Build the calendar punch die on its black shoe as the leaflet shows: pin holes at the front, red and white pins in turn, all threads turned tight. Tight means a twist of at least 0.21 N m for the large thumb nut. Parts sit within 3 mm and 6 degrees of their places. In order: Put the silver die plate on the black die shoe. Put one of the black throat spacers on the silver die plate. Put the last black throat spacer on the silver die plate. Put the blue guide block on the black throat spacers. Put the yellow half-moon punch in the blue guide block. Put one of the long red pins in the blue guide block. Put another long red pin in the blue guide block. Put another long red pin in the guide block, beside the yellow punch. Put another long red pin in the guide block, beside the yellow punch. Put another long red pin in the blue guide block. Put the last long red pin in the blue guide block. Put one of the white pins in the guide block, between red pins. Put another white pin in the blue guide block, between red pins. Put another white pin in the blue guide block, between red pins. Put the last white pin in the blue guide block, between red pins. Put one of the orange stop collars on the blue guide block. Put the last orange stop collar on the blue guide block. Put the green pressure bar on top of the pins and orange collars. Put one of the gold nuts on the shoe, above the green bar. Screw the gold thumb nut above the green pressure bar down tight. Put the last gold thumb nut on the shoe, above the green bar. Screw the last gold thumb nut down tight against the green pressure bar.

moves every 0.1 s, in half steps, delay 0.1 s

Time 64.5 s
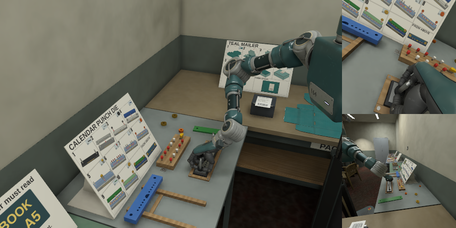C529 R528704498491598482411500545011t517527607i518562608m506544568r490541560l478540555e574626570

R502474499t500497500i500503499
R502450499t500497500i500503500e495474513
R502440499t499493501i499509500m500500502r500500502l500500502e494470516
R504444498t498492500i498510500m500499504r500499503e496474515
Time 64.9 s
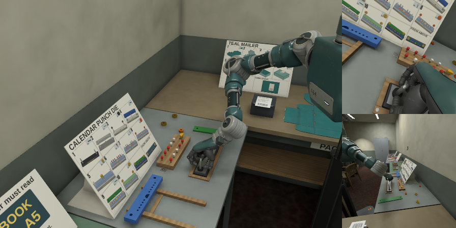C529 R528697498490598481411500545016t517524607i518566608m506544568r490541560l478540555e573622572

R503466496t499496500m500499505
R501486497t500499499m500500504r500499503l500500502
R502498499r500500502
Rr500500502
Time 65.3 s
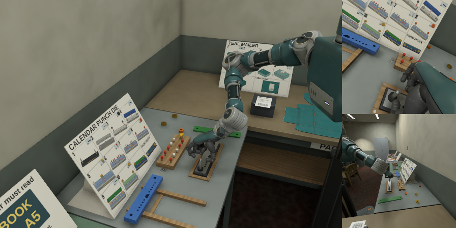C529 R528691498490598481411500545026t516518607i516575608m506543573r490540564l478540558e572620573

Rl501500501
Rr500500501
R502502499l501499501
hold
hold
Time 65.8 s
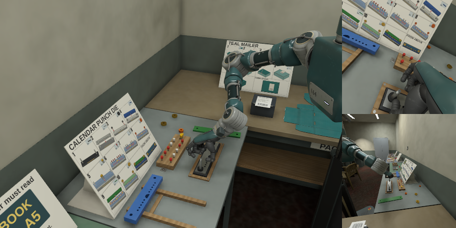C529 R528692498490598481411500545026t517518606i516575608m506544574r490540566l479539559e573620573

hold
Rt500500501i500501502m500500501
Rt501496508i500508510m499501512
Rt503486515i501519516m498509532
Rt499476515i505525513m499538546
Rt498477508i507519505m501559536
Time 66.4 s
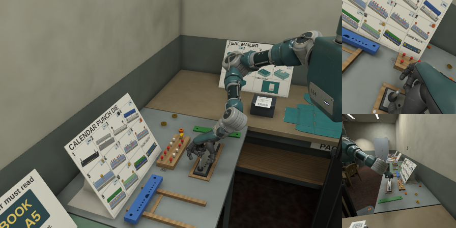C529 R528692498490598481411500545056t518504622i517596624m504555609r490540566l479539559e573620573

Rt500485502m502544517
Rt499494500i503503500m502525502
Rt499497499m500511499
Ri501501500
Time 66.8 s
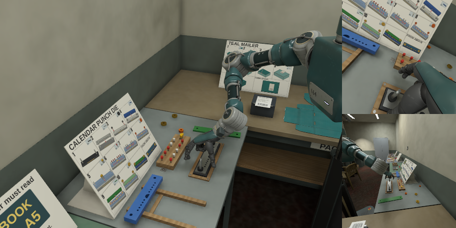C529 R528692498490598481411500545096t516489623i523606624m506603625r490540566l479539559e573620573

Rt499499500m500503500
R493498490t499508501i500495501m500492500
R476494478502498499500t499514501i500489501m500487500
R452494461505496497500i500488501m500488500
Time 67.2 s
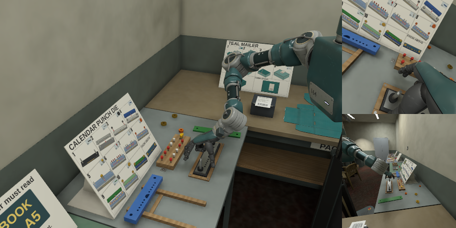C529 R526691496491598482410500544088t515496624i524599626m506598625r490540566l479539559e571621571

R432494446507496497500t500505500i500489500m500495500
R421498438509496496500t500505500i500496500m500495500e442502430
R416498436510496497500i500496500m500495500e440498422
R415496435510496497500t500506500i500501500m500498500e446498417
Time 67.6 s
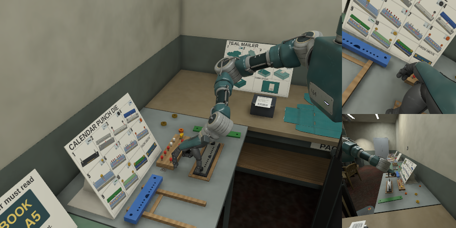C529 R510691485494599487409500542071t515504624i524590626m506590625r490540566l479539559e559622557

R415496435510496497500t500501500i500499500m500498500e453500412
R415498435510496497500i500499500e457498407
R417500434510496497500e462496403
R418500436510496497500e467494400
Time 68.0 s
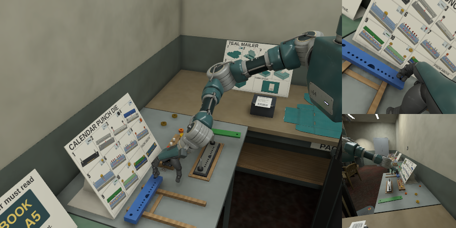C529 R491691471498600494408500539068t515506624i524589626m506588625r490540566l479539559e550621537

R424504439510496497500e475494399
R435510449506496499500e484496408
R450518462504496500500
R471518476
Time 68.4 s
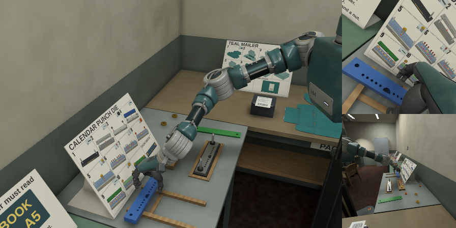C529 R477693460500600500407501536068t515505624i524589626m506588625r490540566l479539559e547620518

R488510490
hold
hold
R504500498500500500500
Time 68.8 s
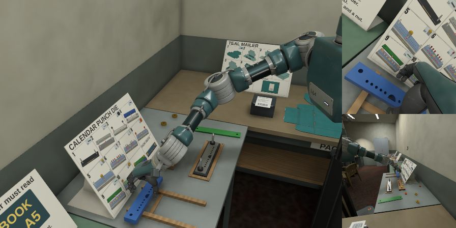C529 R475695459500600500407500536068t515505624i524589626m506588625r490540566l479539559e547621515

hold
hold
R504508498t500505500i500496500m500495500
R505516497501502502500
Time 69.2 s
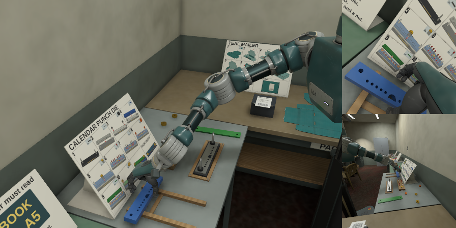C529 R476695459500600500407500536066t515506624i524588626m506587625r490540566l479539559e547621515

R505520497t500505500i500496500m500495500
R503516496t500505500i500496500m500495500
R502514499i500496500m500495500
R502508499t500504500i500495500m500495500
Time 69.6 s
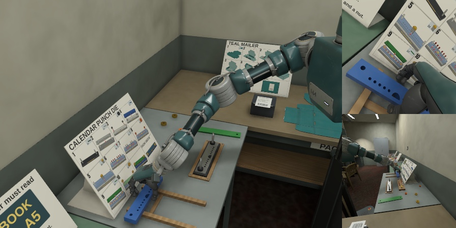C529 R476699459500600500407500537053t515513624i523582626m506580625r490540566l479539559e548623513

R504504498t500504500i500495500m500495500
R504500498t500504500i500495500m500495500
Rt500504500i500495500m500495500
Rt500504500i500495500m501500500
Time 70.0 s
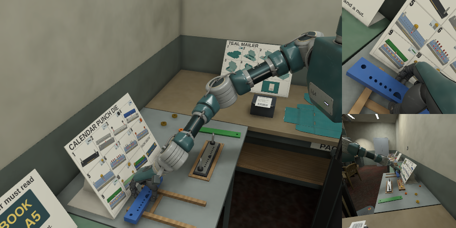C529 R476700459500600500407500537043t515517624i523576626m506575625r490540566l479539559e548623513

Rt500504500i500494500m500501500
Ri500497499m500497499
Rt501513498i499493498m500492498r500500498l500500498
Rt502522495i499488497m500488497r500500497
Rt502525493i499487497m500488496r500500497l501500497
Rt502526493i499486497m499487496r500500497
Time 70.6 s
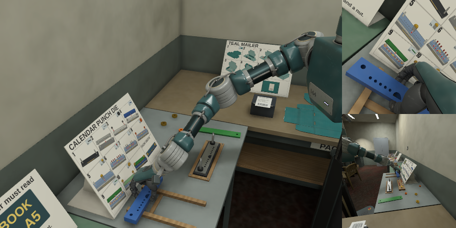C529 R476700459500600500407500537038t515520624i524574625m507574625r490540563l479539557e548623513

R502496499r500500497l501501498
R502490499r500500497l500500498
R510474506r500500497l500500498
R518456518500500500500
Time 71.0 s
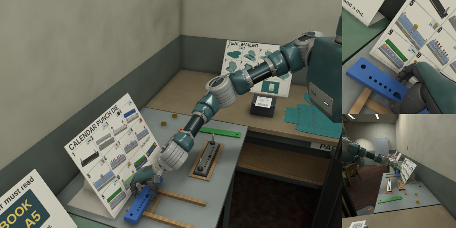C529 R477699459500600500407500537038t515520624i524573625m506574625r490540560l479539554e548623514

R536450542r500501497l500501498
R554454561e502480595
R565464575e510482602
R569472578r499501499l500501499e520486601
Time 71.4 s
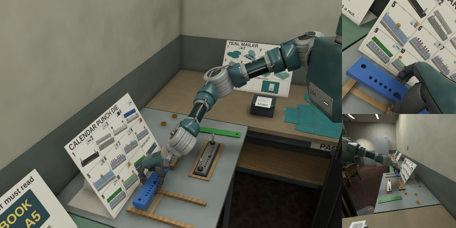C529 R486690471499600500407499537038t515520624i524573625m506574625r491541557l479540552e548619533

R572480579e528490598
R572482579e532488593
R572484580r500501499l500501499e538486593
R572484580e544480590
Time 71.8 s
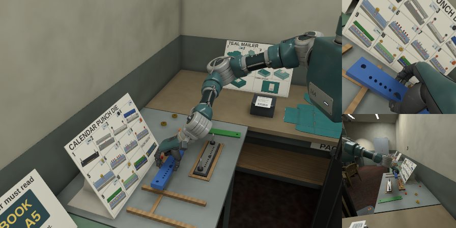C529 R501686488499600500407499537038t515520624i524573625m506573625r490542557l478542552e555617554

R572484580e548478586
R572484580e554476583
R572484579e559474580
R571484577e564470576
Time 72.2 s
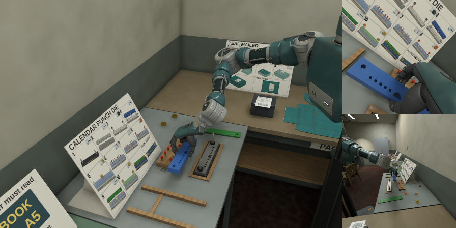C529 R515683506500600500407500537038t515520624i524573625m506573625r490542556l478542551e566612572

R566486572
R561488566
R550492553
R540494541
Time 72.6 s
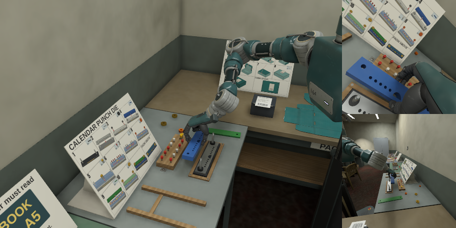C529 R528681520500600500407500537038t515520624i524573625m506573625r490542556l478542551e579606585

R522496523
hold
hold
hold
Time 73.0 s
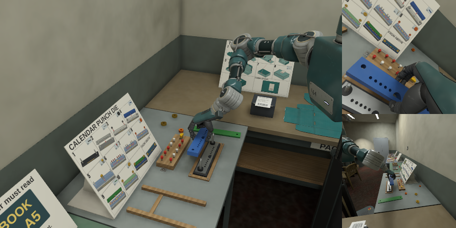C529 R530681523500600500407500537038t515520624i524573625m506573625r490542556l478542551e583605587

R513498494
R526502490502500499500
R537506484
R536506483502500499500
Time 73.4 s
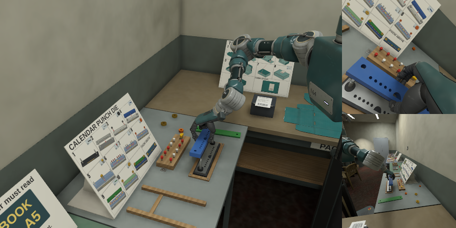C529 R535682522500600501407500537038t515520624i524573625m506573625r490542556l478542551e582606587

R527510487502500499500
R514514493
R507510497
hold
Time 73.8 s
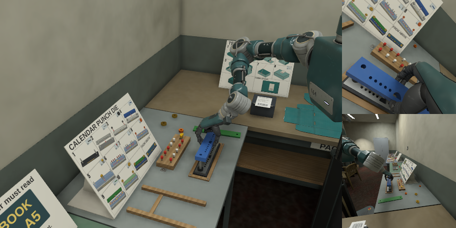C529 R538685520501600502407500537038t515520624i524573625m506573625r490542556l478542551e582609586

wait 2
R502498499
R502500499
R504504498
R503506496
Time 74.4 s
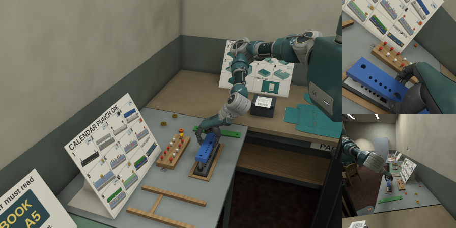C529 R538686520501600502407500537038t515520624i524573625m506573625r490542556l478542551e582609585

R503508496
R502508499e498496501
R502508499
R502506499
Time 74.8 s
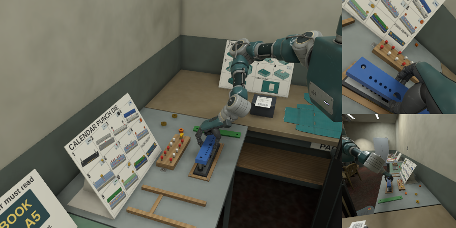C529 R539688520501600502407500537038t515520624i524573625m506573625r490542556l478542551e581610585

R504508498
R502508499
R501508497
R503508496
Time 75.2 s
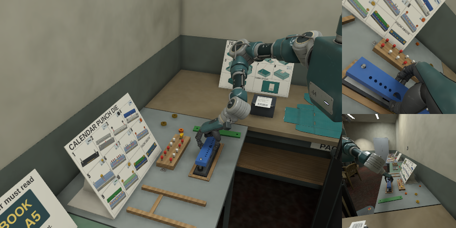C529 R539691520501600502407500537038t515520624i524573625m506573625r490542556l478542551e581611584

R504508498
R502508499
R502508499
R501508497
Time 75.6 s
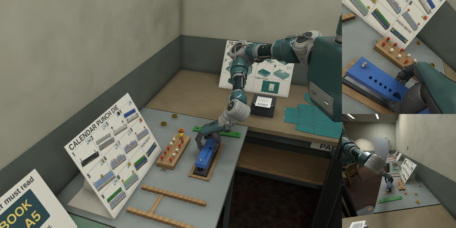C529 R539693520501600502407500537038t515520624i524573625m506573625r490542556l478542551e581612584

R501506497
R502506499
R504508498
R504508498
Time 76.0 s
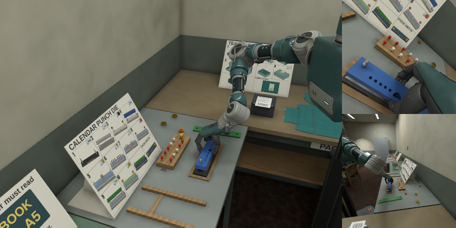C529 R539696520501600502407500537038t515520624i524573625m506573625r490542556l478542551e581613583

hold
R501498497
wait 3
Rt502524494i498488498m500489497r500501500
Rt501511498i499494499m500495499
Rt500499500i501500500m499500500r500499500
R502492499t500499500i501501500m500501500r500499500
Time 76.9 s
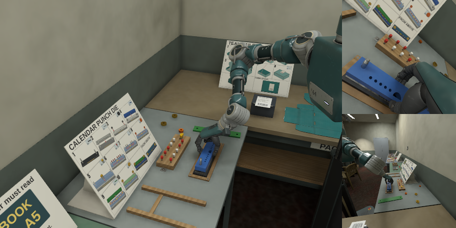C529 R539697520501600502407500537039t515519624i523574625m506574625r490543556l478542551e581613583

R499474503t500499500i500502500m500502500
R495454509t500499500i500502500m500502500
R479442530t500497500i500504500m500504500
R462444550498500501500t500496500r500500503l500498503
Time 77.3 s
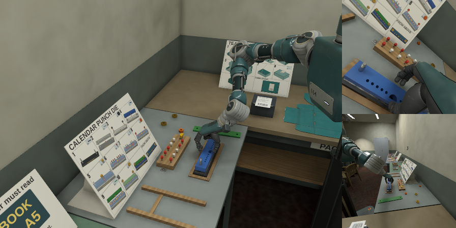C529 R537690522501600502407500537044t515517624i524576625m506576625r490542556l478542551e583609586

R448458567r500499503l500499503e534444533
R441476575t500499500r500499507l501498505
R437492580l500499503
R438502579
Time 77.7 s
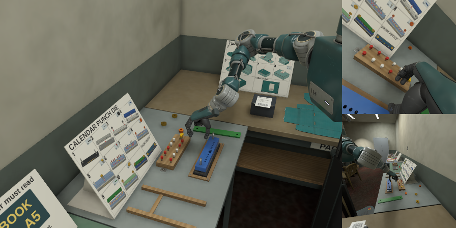C529 R525683537501600501407500537050t515514624i524579625m506579625r490540562l478540555e589599592

R442512573r500500502l500500502
R450524562499500503500r500500502
R466536545r500500502
R482540527l501500502
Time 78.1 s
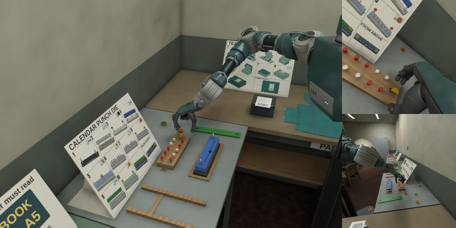C529 R513687552500600500407500537050t515514625i524579625m506579625r490540565l478540558e590599592

R494526510
R498508501500500500500
hold
Rl500499500
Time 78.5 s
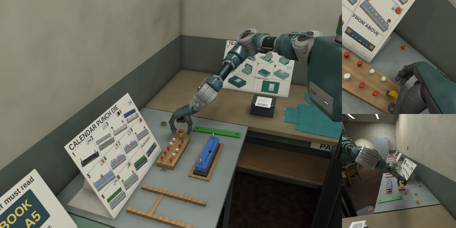C529 R511691554500600500407500537050t515514625i524579625m506579625r490540566l479540559e589600592

hold
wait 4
R504504498t500505500i499495500m500495500
R504510500
R504514500t500505500i500495500m500495500
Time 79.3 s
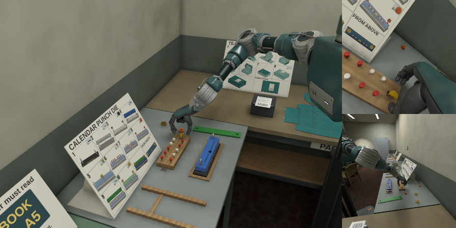C529 R512692554500600500407500537043t515517625i523575625m506575625r490540566l479539559e589601592

R503514501t500505500i500495500m500495500
R502512499t500504500i500495500m500495500
R503510496t500504500i500495500m500495500
R503506496t500505500i500495500m500495500
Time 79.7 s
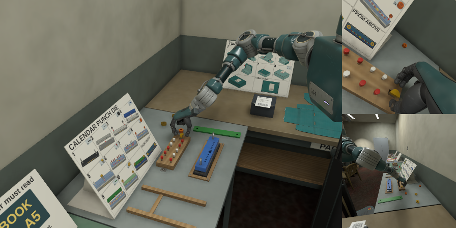C529 R512695554500600500407500537032t515522625i524569625m506569625r490540566l479539559e589602591

R502504499t500505500i500495500m500495500
Rt500505500i500495500m500495500
Rt500505500i500495500m500495500
Rt500505500i500495500m500495500
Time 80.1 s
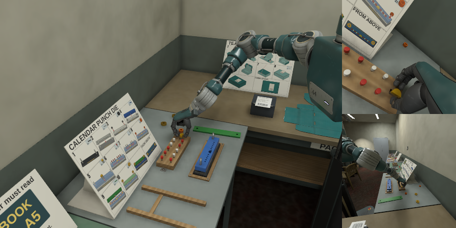C529 R512696554500600500407500537020t515528625i524563626m506563625r490540566l479539559e589602591

Rt500505500i500495500m500495500
Rt500505500i500494500m500495500
Rt500505500i500494500m501495500
Rt500501500i500494500m500499500
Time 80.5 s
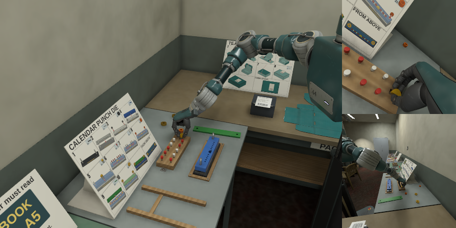C529 R512696554500600500407500537009t515533625i524556626m506558626r490540566l479539559e589602591

Rt500503499i500498499m500498499
Rt500509497i499497498m500496498r500500499
Rt501515495i499496497m500494497r500500497l501500498
Rt501517494i498493497m499492496
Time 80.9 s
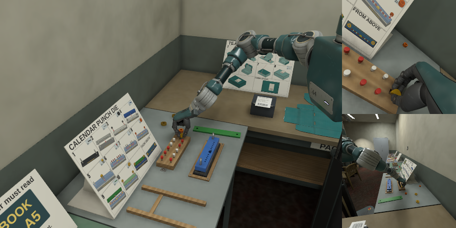C529 R512696554500600500407500537007t515534624i524555625m507558626r490540565l479539559e589602591

R503496496t501515495m499492496r500500497l501500497
R503480496r500500497
R502462499l501500497e506478508
R504450498r500500497
